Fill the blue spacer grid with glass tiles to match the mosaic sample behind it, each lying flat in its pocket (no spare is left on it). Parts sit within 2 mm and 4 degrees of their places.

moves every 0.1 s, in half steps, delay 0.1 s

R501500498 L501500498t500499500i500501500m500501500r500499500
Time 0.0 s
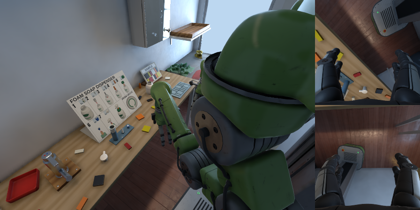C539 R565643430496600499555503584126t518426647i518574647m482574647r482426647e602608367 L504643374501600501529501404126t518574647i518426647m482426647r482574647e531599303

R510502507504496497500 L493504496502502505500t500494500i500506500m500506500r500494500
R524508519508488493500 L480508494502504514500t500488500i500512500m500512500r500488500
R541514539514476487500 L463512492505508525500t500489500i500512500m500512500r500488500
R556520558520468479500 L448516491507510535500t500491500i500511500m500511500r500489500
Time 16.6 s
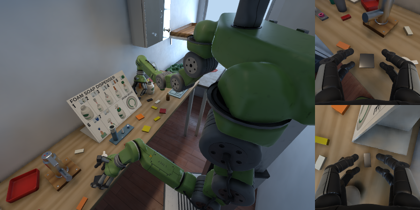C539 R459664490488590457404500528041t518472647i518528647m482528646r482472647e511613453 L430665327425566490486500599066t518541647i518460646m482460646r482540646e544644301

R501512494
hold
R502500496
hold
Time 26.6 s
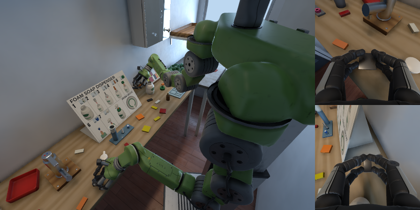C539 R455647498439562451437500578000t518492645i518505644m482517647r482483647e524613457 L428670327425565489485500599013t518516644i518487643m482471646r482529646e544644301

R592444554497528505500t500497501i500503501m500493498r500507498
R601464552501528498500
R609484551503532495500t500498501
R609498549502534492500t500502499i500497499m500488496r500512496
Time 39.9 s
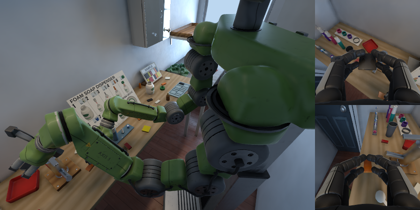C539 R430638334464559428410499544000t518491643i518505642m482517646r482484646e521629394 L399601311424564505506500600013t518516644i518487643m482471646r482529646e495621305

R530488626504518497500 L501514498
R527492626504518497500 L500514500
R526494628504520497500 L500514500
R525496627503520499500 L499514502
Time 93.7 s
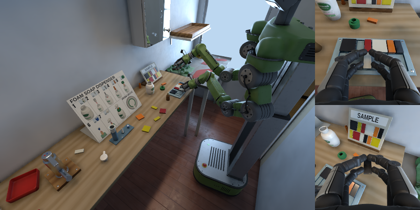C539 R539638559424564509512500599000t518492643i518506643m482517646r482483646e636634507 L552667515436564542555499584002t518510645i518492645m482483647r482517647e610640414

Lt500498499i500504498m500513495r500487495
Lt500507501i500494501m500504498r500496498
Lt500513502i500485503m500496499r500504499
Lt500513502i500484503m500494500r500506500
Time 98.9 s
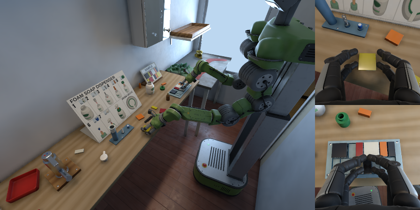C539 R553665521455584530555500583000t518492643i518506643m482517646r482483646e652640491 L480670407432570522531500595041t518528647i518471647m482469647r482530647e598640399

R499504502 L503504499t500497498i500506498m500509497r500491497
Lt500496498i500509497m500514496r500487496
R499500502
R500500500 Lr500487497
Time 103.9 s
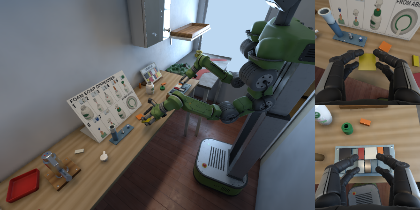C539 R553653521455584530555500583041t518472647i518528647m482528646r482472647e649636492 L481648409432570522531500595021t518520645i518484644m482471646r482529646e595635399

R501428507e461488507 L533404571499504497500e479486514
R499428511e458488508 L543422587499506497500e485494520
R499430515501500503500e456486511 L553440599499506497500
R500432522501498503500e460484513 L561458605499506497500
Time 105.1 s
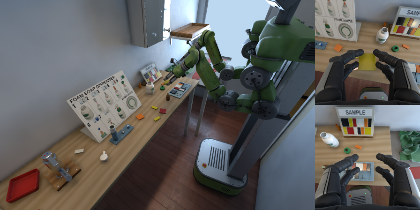C539 R555616544447579531550500587041t518472647i518529647m482528646r482472647e631626501 L518621471438573529543500590021t518520645i518484644m482471646r482529646e600625412

R524488566506494510500 L576502602499508497500
R527494566506494510500e507514530 L575506599499506497500
R530498565506494510500 L577508600501506498500
R531504563504494509500 L578512598501508498500
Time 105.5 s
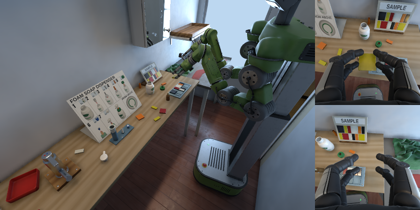C539 R560613558440573531546500589041t518472647i518529647m482528646r482472647e633628508 L534622494441575531547500588021t518520645i518484644m482471646r482529646e601622420

R533506562504494509500 L579516597499508497500
R535514559506494510500 L579526592499508497500
R535524554506494510500 L578534589501508498500
R531540545504494509500 L574550583502508496500
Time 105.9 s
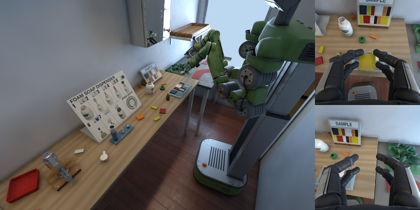C539 R567616572433568530541500591041t518472647i518529647m482528646r482472647e637631512 L551627515444576533551501586021t518520645i518484644m482471646r482529646e604620431

R526552536504496506500 L568568573500506496500
R516560522503498504500 L551592553
R506566510 L533608533501504498500
R499558502 L515602514
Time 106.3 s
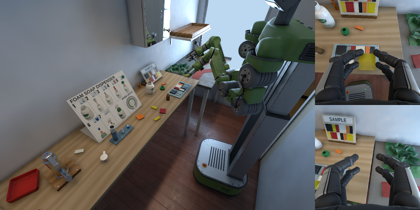C539 R571628580429565529538500592041t518472647i518529647m482528646r482472647e642638512 L565643531446577534554501584021t518520645i518484644m482471646r482529646e608622438

R496546498 L503586504
R496534498 L497564501
R496522498 L496542498
R498510499 L499520497
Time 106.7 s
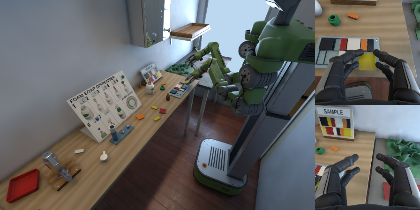C539 R570637580430565529539500592041t518472647i518529647m482528646r482472647e644643508 L566660532447577535555500584021t518520645i518484644m482471646r482529646e609628436

hold
hold
R502498496
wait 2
R500498496 L500500496
hold
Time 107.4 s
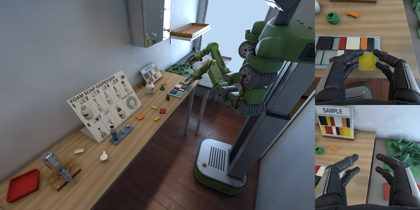C539 R570638580430565529539500592041t518472647i518529647m482528646r482472647e644643507 L565662532447577535555500584021t518520645i518484644m482471646r482529646e609629436

L500498496
hold
hold
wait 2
L491512504
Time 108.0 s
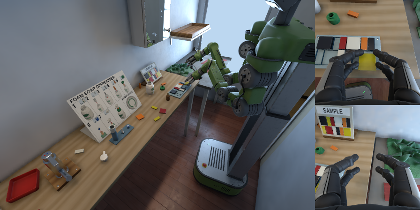C539 R570638580430565529539500592041t518472647i518529647m482528646r482472647e644643507 L565662532447577535555500584021t518520645i518484644m482471646r482529646e609630435

L483524511501500503500
L486524509
L495516502
L499510497
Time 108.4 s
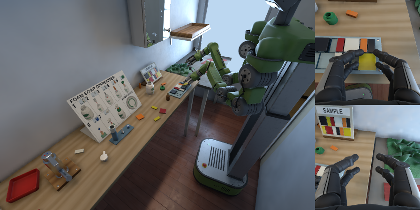C539 R570638580430565529539500592041t518472647i518529647m482528646r482472647e644643507 L563666534446577535555500584021t518520645i518484644m482471646r482529646e608630437

L499506497
hold
hold
hold
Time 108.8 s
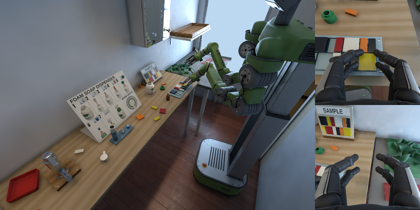C539 R570638580430565529539500592041t518472647i518529647m482528646r482472647e644643507 L562667534446577535555500584021t518520645i518484644m482471646r482529646e608631437

hold
Li500499500m500512497r500488497
Lt500506501i500492502m500506499r500495499
L503498499500502500500t500513502i500484503m500497500r500503500
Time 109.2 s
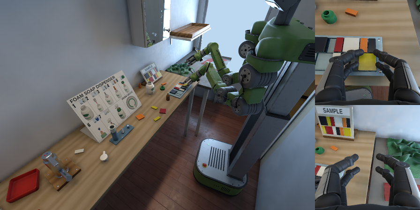C539 R570638580430565529539500592041t518472647i518529647m482528646r482472647e644643507 L562667534446577535555500584021t518520645i518483644m482471646r482529646e608631437

Lt500515502i500481503m500492501r500508501
L501500498t500511501m500492500r500508500
hold
Lm500498500r500502500
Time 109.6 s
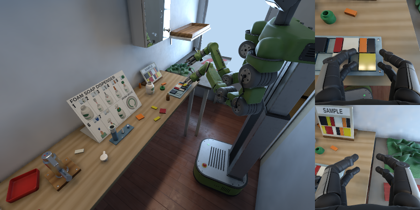C539 R570638580430565529539500592041t518472647i518529647m482528646r482472647e644643507 L562667534447577536555500583055t518536647i518465647m482464647r482536647e608631437

hold
L501496498t500497500i500503500m500503500r500497500
L502480496t500495500i500505500m500505500r500495500
L502462496t500495500i500505500m500505500r500495500
L502440496t500495500i500505500m500505500r500495500
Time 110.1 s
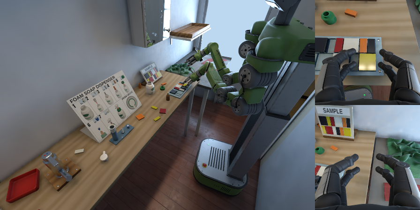C539 R570638580430565529539500592041t518472647i518529647m482528646r482472647e644643507 L562666534447577535555500583053t518534647i518465647m482465647r482535647e608631437

L500420496t500496500i500504500m500505500r500495500
L499400493t500496499i500506499m500505499r500495499
R501496494 L497386492t500499500i500502500m500502500r500498500
R501486485499498502500 L491380486m500501500r500499500
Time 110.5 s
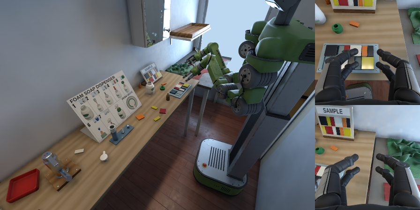C539 R570638580430565529539500592041t518472647i518529647m482528646r482472647e644643507 L562649534447577536556500583042t518529647i518471647m482471647r482530646e607625439

R497476471501494503500 L484384478500500500500i500499500
R484476447502488501500 L471392465501502503500e486468506
R471482425502484501500 L458400451503504504500
R458488402501480503500 L442416439503506504500
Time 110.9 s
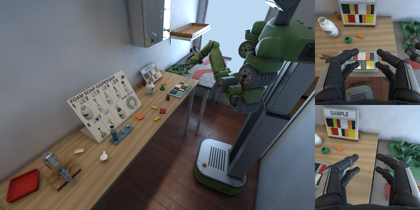C539 R568634574428564526534500594041t518472647i518529647m482528646r482472647e644643506 L558624529446576537556500583042t518529647i518472647m482471647r482529646e605616441

R452492388500476504500 L431434429501506503500
R449496384500474504500 L425450423503506504500
R449496384501474503500 L420462419503506504500
R448496383499474502500 L419472418503508504500
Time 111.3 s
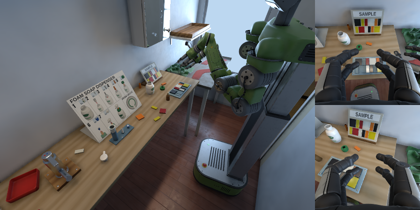C539 R558632551423562515519500598041t518472647i518529647m482528646r482472647e646643498 L544609515446574541560500580042t518529647i518471647m482471647r482529646e599613435

R447498385498472504500 L417478417504508506500
R447500385500472504500 L415484416504506506500
R448502383500474504500 L415488416503506504500
R447502385498474504500 L415490416503508504500
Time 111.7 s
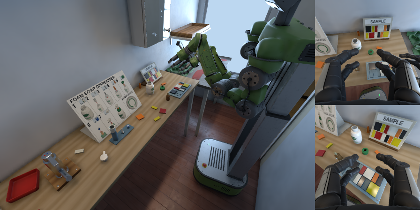C539 R546632526420561500499499600041t518472647i518529647m482528646r482472647e646644495 L525604497447571546565500576042t518529647i518471647m482472647r482529646e592615427

R447502385498474504500 L415492416504508505500
R447504385498474504500 L415496416504508505500
R447506385497474505500 L415498416504506505500
R447508385497474505500 L414500418504506506500
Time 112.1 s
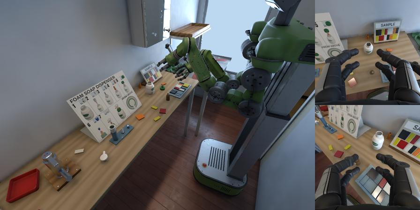C539 R534633500421559484481500598041t518472647i518529647m482528646r482472647e642644494 L506602480448568551570499571042t518529647i518471647m482472647r482529646e584615419

R447508385498472504500 L417502421502508505500
R446510387498472504500 L427504431503506504500
R445512388498474504500 L442508446503504504500
R447516389498476504500 L463514467503502504500
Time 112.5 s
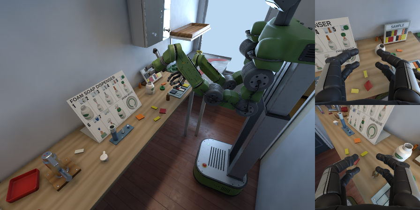C539 R522635475424557468462500592041t518472647i518529647m482528646r482472647e634643492 L488602463449566556574500567042t518529647i518471647m482472647r482529646e575613412

R447520389497476505500 L479516485
R448530392497476505500 L493510496
R449542397498476504500
R454564411496480503500 L504500502
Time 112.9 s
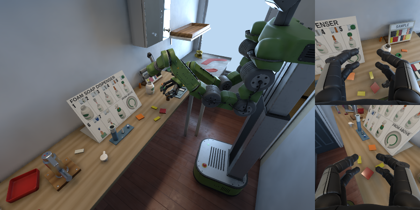C539 R510639450429555455446500584041t518472647i518529647m482528646r482472647e622642487 L481605458449564557575500567042t518529647i518471647m482472647r482529646e572614409

R459582427496486503500
R470586453499492502500e478528486 Le462536508
R482578477499496502500
R490560493
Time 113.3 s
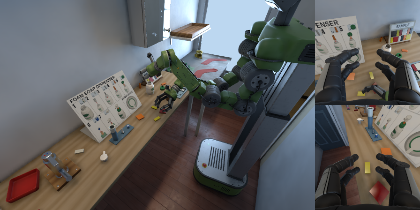C539 R502655433435554446437500577041t518472647i518529647m482528646r482472647e615644483 L481605458449564557574500567042t518529647i518471647m482472647r482529646e572614410

R496542498
R500520500
hold
hold
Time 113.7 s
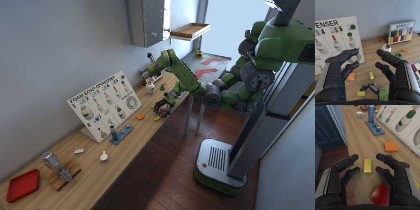C539 R500665432435553446436500577041t518472647i518529647m482528646r482472647e615646483 L481605458449564557574500567042t518529647i518471647m482472647r482529646e572614410

hold
hold
R503498504 L504498505
R502498505 L506498505
R503498504
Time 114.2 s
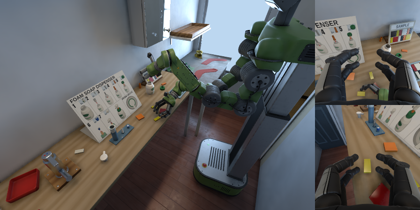C539 R500665432435553446436500577041t518472647i518529647m482528646r482472647e615646483 L481605459449564557574500567042t518529647i518471647m482472647r482529646e572614410

Le462536508
hold
R503502499t500502500i500498500m500498500r500502500
R498516495t500508500i500492500m500493500r500508500
R492530489t500512500i500488500m500488500r500512500
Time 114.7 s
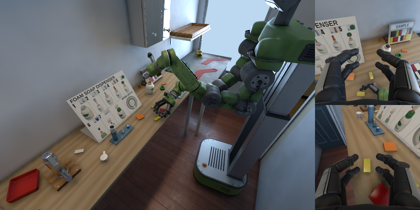C539 R500665432435553446436500577040t518472647i518528647m482528646r482472647e615646483 L482605459449564557574500567042t518529647i518471647m482472647r482529646e572614410

R494526490t500512500i500488500m500489500r500512500
R499514497t500503499i500496499m500496499r500504499 L502500501
Rt500505498i500491497m500492497r500509497
Rt500507497i500488495m500487495r500513495
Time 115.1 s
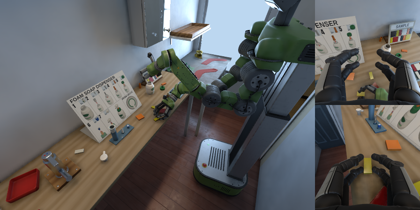C539 R498670431435553446436500577016t518484646i518517646m482518646r482482647e614647482 L482605459449564557574500567042t518529647i518471647m482472647r482529646e572614410

Rt500508497
hold
Ri500498499
hold
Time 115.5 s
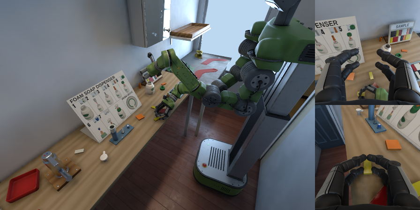C539 R498670431435553446436500577000t518491643i518506642m482517646r482483646e614647482 L482605459449564557574500567042t518529647i518471647m482472647r482529646e572614410

hold
R504484502
R505462503
R507436508502502501500
R511420517503506499500
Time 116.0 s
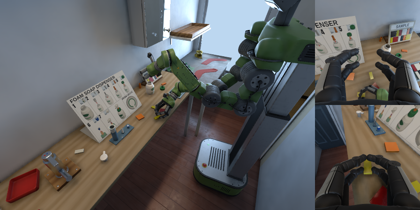C539 R499665431435553446436500577000t518491643i518506642m482517646r482483646e614646482 L481606459449564557574500567042t518529647i518471647m482472647r482529646e572614410

R526416541502518496500
R540420566503530495500
R551442585505540491500
R556462596505546489500
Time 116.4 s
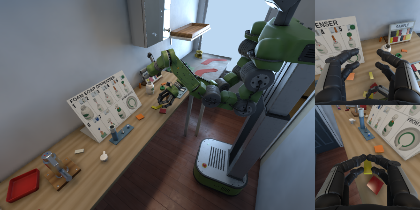C539 R505648442428556458450500587000t518491643i518506642m482517646r482483646e618644483 L482605459449564557575500567042t518529647i518471647m482472647r482529646e572614410

R558476602505548489500
R557484603504548488500
R556492605503550486500
R558496606503550486500e530500511
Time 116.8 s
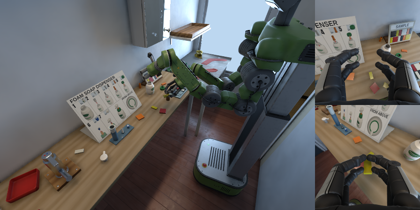C539 R517643465424563486483501599000t518491643i518506642m482517646r482483646e628644486 L482605459449564557575500567042t518529647i518471647m482472647r482529646e572614410

R558500606502550487500e526502511
R556504605500550487500e522502509
R555508607500550487500
R553514606497548487500
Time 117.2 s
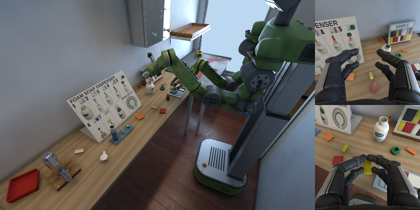C539 R529644489430570514520501598000t518491643i518506642m482517646r482483646e635644488 L482605459449564557575500567042t518529647i518471647m482472647r482529646e572614410

R549524606497548489500
R545536600497546489500
R529552575497532492500
R509560548498518495500
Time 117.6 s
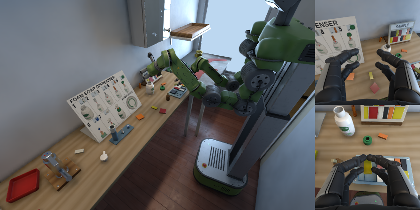C539 R539650511444576532551501586000t518491643i518506642m482517646r482483646e639644491 L482605459449564557575500567042t518529647i518471647m482472647r482529646e572614410

R499554524
R497538510503504499500
R499520502
R503504499500500500500
